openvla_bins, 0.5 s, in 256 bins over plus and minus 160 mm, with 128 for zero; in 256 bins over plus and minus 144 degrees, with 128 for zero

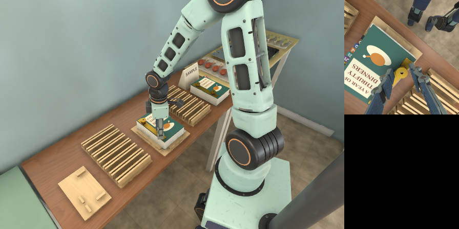R -55 71 869, -3 71 70, 19 69 -70, 40. Base. Camera 744, 2 -72 -69

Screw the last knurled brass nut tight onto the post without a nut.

129 129 128 129 90 91 73 128 128 128
